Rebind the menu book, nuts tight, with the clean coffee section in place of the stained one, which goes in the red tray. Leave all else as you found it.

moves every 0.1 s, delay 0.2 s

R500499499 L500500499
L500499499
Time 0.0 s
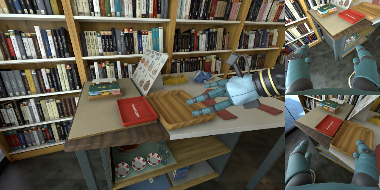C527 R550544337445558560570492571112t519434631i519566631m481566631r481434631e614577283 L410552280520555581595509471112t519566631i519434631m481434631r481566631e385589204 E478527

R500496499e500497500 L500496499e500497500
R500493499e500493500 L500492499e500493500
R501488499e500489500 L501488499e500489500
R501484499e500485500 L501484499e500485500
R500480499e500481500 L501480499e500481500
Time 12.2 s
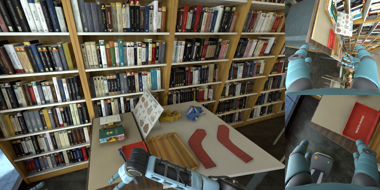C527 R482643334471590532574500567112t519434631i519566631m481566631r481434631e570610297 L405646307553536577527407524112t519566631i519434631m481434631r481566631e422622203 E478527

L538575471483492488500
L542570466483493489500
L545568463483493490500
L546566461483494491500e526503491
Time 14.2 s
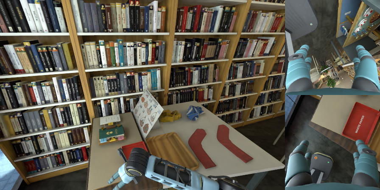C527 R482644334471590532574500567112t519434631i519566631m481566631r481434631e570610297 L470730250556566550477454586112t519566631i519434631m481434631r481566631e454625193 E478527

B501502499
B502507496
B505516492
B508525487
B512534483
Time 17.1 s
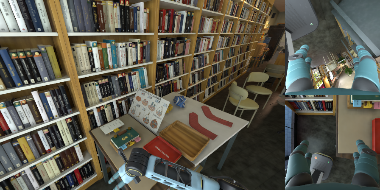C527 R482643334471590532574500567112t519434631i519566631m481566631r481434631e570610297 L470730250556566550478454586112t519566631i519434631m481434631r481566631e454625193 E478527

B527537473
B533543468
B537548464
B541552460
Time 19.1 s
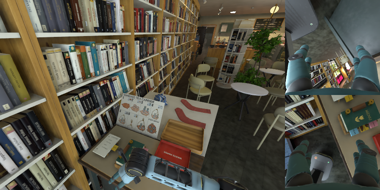C527 R482643334471590532574500567112t519434631i519566631m481566631r481434631e570610297 L470730250556566550478454586112t519566631i519434631m481434631r481566631e454625194 E478527

B537527471
B543531467
B548534462
B552537459
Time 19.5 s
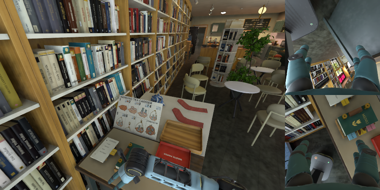C527 R481643334471590532574500567112t519434631i519566631m481566631r481434631e569611298 L469730251556566550478454586112t519566631i519434631m481434631r481566631e453625194 E478527

B556540456
B559542455
B560542454
B560542454
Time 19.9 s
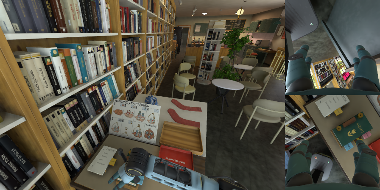C527 R481643334470590532574500567112t519434631i519566631m481566631r481434631e569610298 L469730251556566550478454586112t519566631i519434631m481434631r481566631e453625194 E478527

B558541455
B556540457
B552537459
B548534462
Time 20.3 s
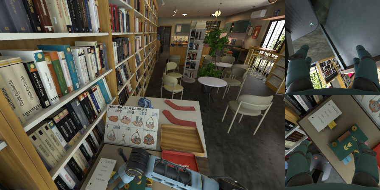C527 R482644334471590532574500567112t519434631i519566631m481566631r481434631e570610297 L470730250557566550477454586112t519566631i519434631m481434631r481566631e454625193 E478527

B542530467
B536526472
B528521478
B521515484
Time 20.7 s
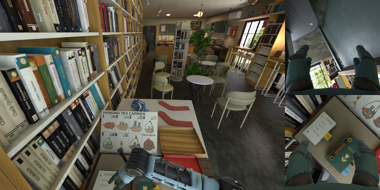C527 R482644334471590532574500567112t519434631i519566631m481566631r481434631e571610297 L470730250557566550477454586112t519566631i519434631m481434631r481566631e454625193 E478527

B513510490
hold
hold
hold
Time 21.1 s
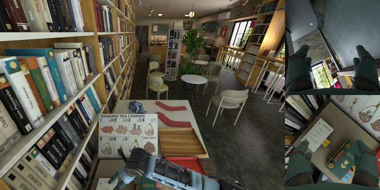C527 R482644334471590532574500567112t519434631i519566631m481566631r481434631e571610296 L470730250557566550478454586112t519566631i519434631m481434631r481566631e455625193 E478527

hold
hold
hold
hold
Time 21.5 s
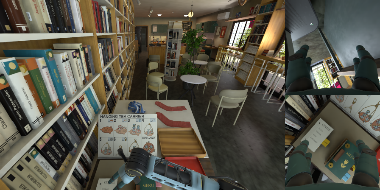C527 R482643334471590532574500567112t519434631i519566631m481566631r481434631e569610298 L469730250556566550478454586112t519566631i519434631m481434631r481566631e453625194 E478527

hold
hold
hold
hold
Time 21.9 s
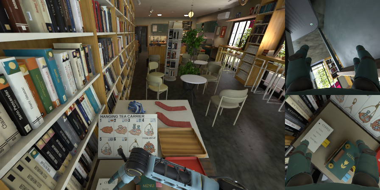C527 R482644334471590532574500567112t519434631i519566631m481566631r481434631e570610297 L470730250556566550478454586112t519566631i519434631m481434631r481566631e454625193 E478527

hold
E498510
E494535
E489568
E485597
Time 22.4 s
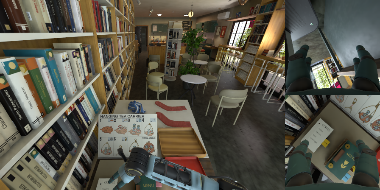C527 R482643334471590532574500567112t519434631i519566631m481566631r481434631e570610297 L470730250556566550477454586112t519566631i519434631m481434631r481566631e454625193 E478527

E483609
E485600
E489571
hold
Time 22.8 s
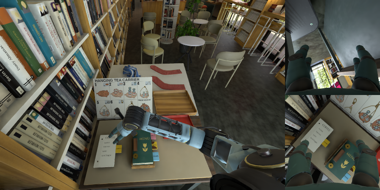C546 R476637336469590530571500571112t519434631i519566631m481566631r481434631e566604304 L468723252554566552473454585112t519566631i519434631m481434631r481566631e455618194 E475546

hold
hold
hold
hold
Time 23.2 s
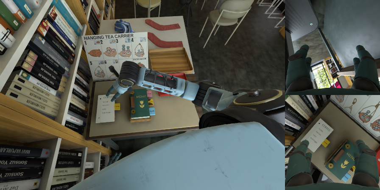C559 R473633339468590529568500573112t519434631i519566631m481566631r481434631e564600310 L468719255552566554471454584112t519566631i519434631m481434631r481566631e456614197 E473560

hold
R502503501496505498500t500502500i500498500m500498500r500502500
R505507504490511497500t500512500i500488500m500488500r500512500
R508513508483520494500
R511517511478526492500t500511500i500489500m500489500r500511500
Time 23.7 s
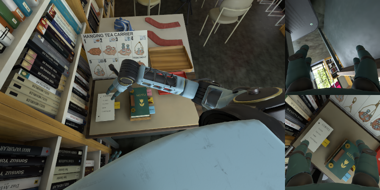C560 R473633340470591528570501572112t519435631i519565631m481565631r481435631e563600310 L468719255552566554470454584112t519566631i519434631m481434631r481566631e456614197 E473560

R512520512475530491500t500511499i500490499m500490499r500511499
R513520513474532490500t500511500i500489500m500489500r500511500
R514520513473532490500t500511500i500489500m500489500r500511500
R514521513473532490500t500512500i500488500m500488500r500512500
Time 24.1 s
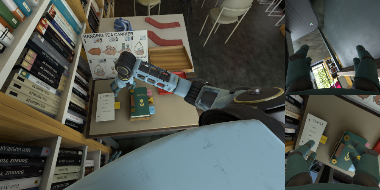C560 R477639343483598511588510547084t519451631i519551631m481551631r481450631e557600310 L468719255552566554470454584112t519566631i519434631m481434631r481566631e456614197 E473560

R514521514473532490500t500512500i500489500m500489500r500511500
R514521513474531490500t500512500i500489500m500489500r500511500
R512517511479526492500t500512500i500488500m500488500r500512500
R510513507484520494500t500505500i500488500m500488500r500512500
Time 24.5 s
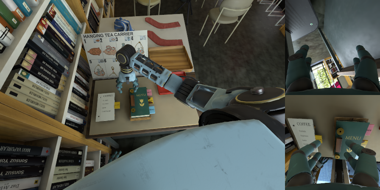C560 R482646347494598483599508509056t519465631i519538631m481538631r481462631e547599311 L468719255552566554470454584112t519566631i519434631m481434631r481566631e457614197 E473560

R506508503491512496500t500505500i500495500m500495500r500505500
Rt500501500m500498500
Rt500508499i500491498m500491498r500509498
Rt500501500i500498500m500498500r500502500
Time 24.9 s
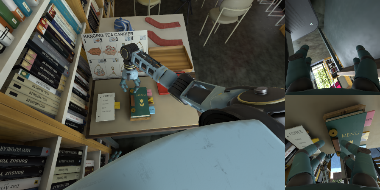C560 R485651349495594466599500486038t519474631i519527631m481528631r481473631e541596313 L468719254552566554470454584112t519566631i519434631m481434631r481566631e457614196 E473560

R500499500t500506499i500490498m500490498r500510498
Rt500498500i500501500m500501500r500499500
Rt500498500
Rm500504501r500496501
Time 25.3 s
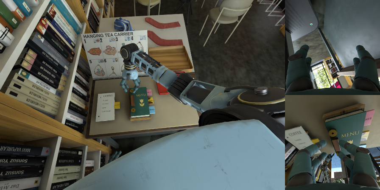C560 R485651350495594466599500485027t519478631i519522631m481522630r481478630e540596313 L468719255552566554470454584112t519566631i519434631m481434631r481566631e457614196 E473560

R501503499t500499501i500501501m500501501r500499501
R501509499
R501517500t500501500
R501524500
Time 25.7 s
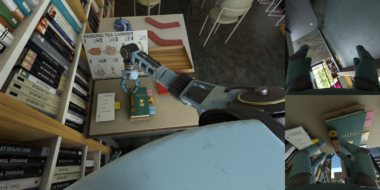C560 R485651350495594466599500485032t519476631i519524631m481524631r481476631e540596313 L468719255552566554470454584112t519566631i519434631m481434631r481566631e457614196 E473560

R501525500
R501521499
R501513499
R501507499
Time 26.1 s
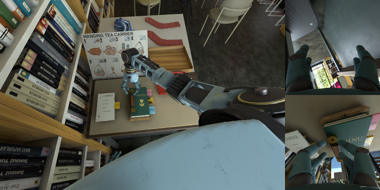C560 R485659350495594466599499485031t519477631i519524631m481523631r481477631e539596313 L468719255552566554470454584112t519566631i519434631m481434631r481566631e457614196 E473560

R501502499501500501500
hold
hold
R500499500500500500500
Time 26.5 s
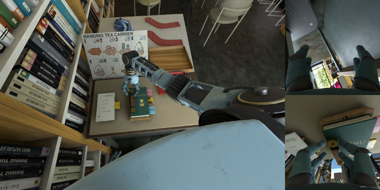C560 R485662350495594466599500485031t519477631i519524631m481523631r481477631e538596312 L468719255552566554470454584112t519566631i519434631m481434631r481566631e457614196 E473560

hold
hold
hold
hold
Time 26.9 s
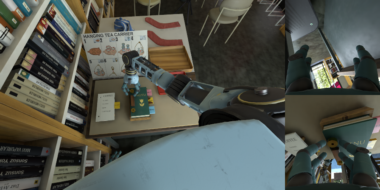C560 R485662350495594466599500485031t519477631i519524631m481523631r481477631e538596312 L468719255552566554470454584112t519566631i519434631m481434631r481566631e457614196 E473560

hold
R500500498
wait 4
R501499498
hold
hold
hold
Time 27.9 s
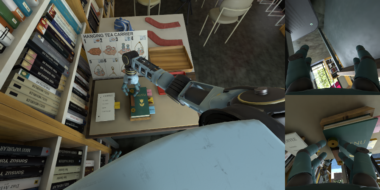C560 R485662350495594466599500485031t519477631i519524631m481523631r481477631e538596312 L468719255552566554470454584112t519566631i519434631m481434631r481566631e457614196 E473560

R500499499500499500500t500506500i500494500m500494500r500506500
Rt500510500
R500499499500498500500t500505500i500494500m500494500r500506500
Rt500499500i500499500m500494500r500506500
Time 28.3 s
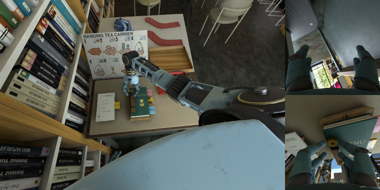C560 R485662350495594466599500486026t519479631i519521631m481521631r481479631e538596312 L468719255552566554470454584112t519566631i519434631m481434631r481566631e457614196 E473560

R501500499500498500500t500506498i500491497m500493498r500507498
Rt500517493i500475489m500478490r500522490
R501500499500498500500t500527487i500463478m500467479r500533479
R501499499500497500500t500528484i500459474m500468477r500532477
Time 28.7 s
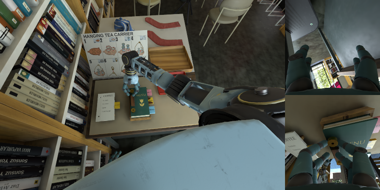C560 R485662350496594466599500488020t519483631i519519631m481511629r481489629e538596312 L468719255552566554470454584112t519566631i519434631m481434631r481566631e457614196 E473560

R502499499500493500500t500528485i500459474m500474481r500526481
R502499499500487500500
R503499499500478500500t500527486
R504499499501470500500
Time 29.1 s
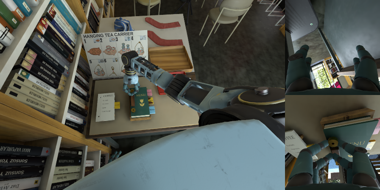C560 R485662349497594466600500493018t519484630i519519631m481505627r481495627e538596312 L468719254552566554470454584112t519566631i519434631m481434631r481566631e457614196 E473560

R505499500501460500500
R505499501500452500500
R506499502500441500500e487487506
R506499504500433500500
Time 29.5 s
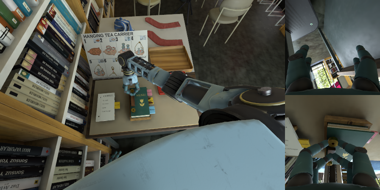C560 R487662350510594468596500528018t519484630i519519631m481505627r481495627e534593314 L468719255552566554470454584112t519566631i519434631m481434631r481566631e457614196 E473560

R506499505500428500500
R505499506500428500500
R503499505500437500500
R502499504499450500500
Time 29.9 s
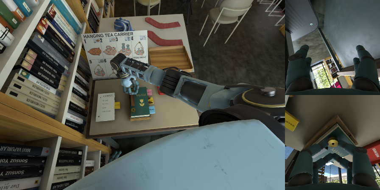C560 R489662351529594483551499586018t519484630i519519631m481505627r481495627e531590315 L468719255552566554470454584112t519566631i519434631m481434631r481566631e457614197 E473560

R501499502499470500500
R501499501499485500500
hold
hold
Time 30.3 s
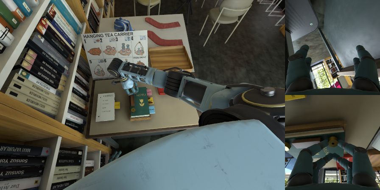C560 R490662353534594500499500600018t519484630i519519631m481505627r481495627e535591316 L468719255552566554470454584112t519566631i519434631m481434631r481566631e457614197 E473560

hold
R500499500500489500500t499525488i500461476m500477484r500523484
R500498502500474500500t499522490i500465481m500481488r500519488
R499498504500454500500t500519492i501469484m500484491r500516491e520498507
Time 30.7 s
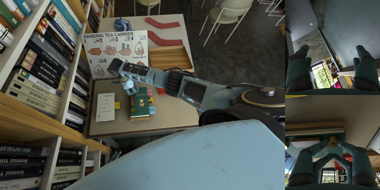C560 R490662353534594501497500600018t519484630i519519631m481505627r481495627e535592316 L468719254552566554470454584112t519566631i519434631m481434631r481566631e457614197 E473560

R498498505500439500500t500518493i501471486m500486493r500514493e529497510
R497499505500430500500t500517494i501473488m500488494r500512494e535494512
R496499504500426500500t500516494i501475488m500489494r500511494e538492512
R494499503500425500500t500515494i501476489m500490494r500510494
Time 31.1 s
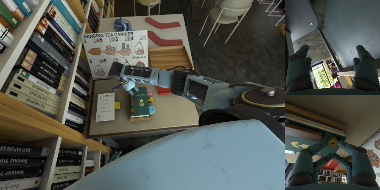C560 R489661356529594519447500585019t519484631i519519631m481505627r481495627e541591318 L468719254552566554470454584112t519566631i519434631m481434631r481566631e457614196 E473560

R493499502500424500500m500491495r500509495
R493499500500424500500t500514495i501477490r500509496
R493499498500424500500m500492496r500508496
R493499497500425500500
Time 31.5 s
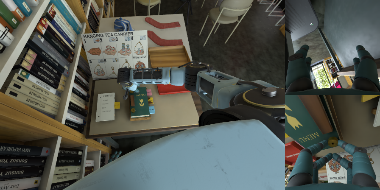C560 R486661357505594534401500515019t519484631i519519631m481506627r481494627e553588321 L468719254552566554470454584112t519566631i519434631m481434631r481566631e457614196 E473560

R493499496500425500500
R494499494500424500500i501478491e515478510
R496499493500424500500e507480510
R497499492500424500500
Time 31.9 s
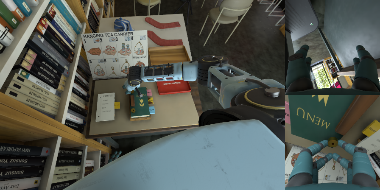C560 R483661356477594526424500434019t519483631i519519631m481506627r481494627e564583324 L468719254552566554470454584112t519566631i519434631m481434631r481566631e456614196 E473560

R499499492500425500500
R500499492500425500500
R502499492500426500500
R502498493499436500500
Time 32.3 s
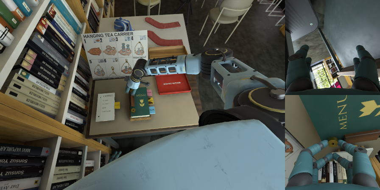C560 R482661354466594500501501400019t518483631i519519631m481506627r481494627e565577327 L468719254552566554470454584112t519566631i519434631m481434631r481566631e457614196 E473560

R502498494499449500500
R502499496499469500500t500513495i500479491m500493496r500507496
R501499498500484501500
hold
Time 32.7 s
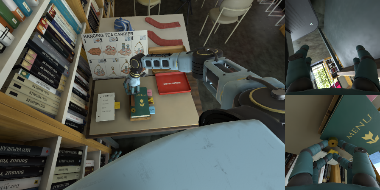C560 R482661351474594478565500424019t519483631i519519631m481506627r481494627e557578327 L468719255552566554470454584112t519566631i519434631m481434631r481566631e457614196 E473560

hold
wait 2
R500499499500501499500t500507498i500488496m500496498r500504498
R500498499500503499500t500499500i500499500m500500501r500500501
R500496500500513500500t500498500i500502500m500502500r500498500
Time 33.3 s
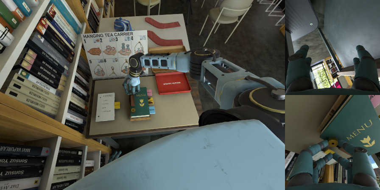C560 R482661351475594475572501430019t519483631i519519631m481506627r481494627e555578327 L468719254552566554470454584112t519566631i519434631m481434631r481566631e456614196 E473560

R499493501500526500500t500496500i500504500m500504500r500496500
R499492503501545500500t500495500i500505500m500509501r500491501e524492501
R498493505500561500500i500504499m500511502r500489502
R499495506500571500500t500498500i500500499m500511503r500489503
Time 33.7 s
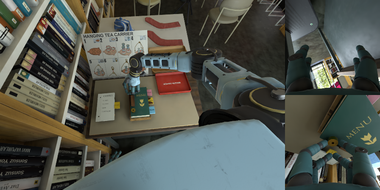C560 R482660351473594479563500422025t519481631i519522632m481508627r481492628e558578327 L468719254552566554470454584112t519566631i519434631m481434631r481566631e457614196 E473560

R500497506500575501500m500508503r500492503
R501498506500576501500i500498500m500505502r500495502
R503499506500576501500m500503501r500497501
R504499506500576501500r500498500
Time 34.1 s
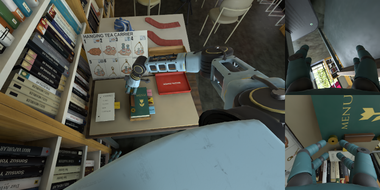C560 R482659354467594502494501400031t519477631i519524631m481519630r481481630e565576327 L468719254552566554471454584112t519566631i519434631m481434631r481566631e456614197 E473560

R505499505501576501500
R506499503501577501500m500501500e477518494
R507499501501577501500e471517494
R508499500501577500500e466516494
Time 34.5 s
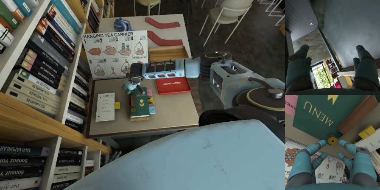C560 R483659357480594527421500439030t519477631i519523631m481522631r481478631e564580325 L468719255552566554470454584112t519566631i519434631m481434631r481566631e456614197 E473560

R508499498500576500500
R508499496500576500500
R507499494500576500500
R506500492500576499500
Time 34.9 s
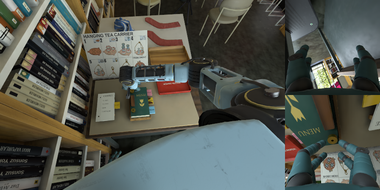C560 R487659358507594533402499522029t519477631i519523631m481522631r481478631e554586323 L468719255552566554470454584112t519566631i519434631m481434631r481566631e456614196 E473560

R504500491500576499500
R503500490500576499500e465501491
R501500490500576500500
R500499491501576500500
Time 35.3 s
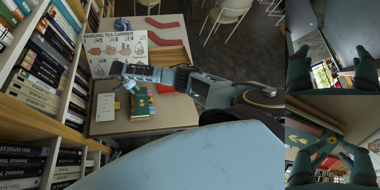C560 R489659356530594516454500589029t519477631i519523631m481523631r481478631e542590319 L468719255552566554470454584112t519566631i519434631m481434631r481566631e457614196 E473560

R498499491500575500500
R496499492500575500500
R495500493500575500500
R494502495500575500500
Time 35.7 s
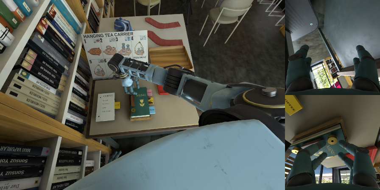C560 R489659352531594487539500592029t519477631i519523631m481523631r481478631e534590317 L468719255552566554470454584112t519566631i519434631m481434631r481566631e457614197 E473560

R493504496500573500500e517512495
R494506497500563500500
R496507499500550499500
R498505499500531500500
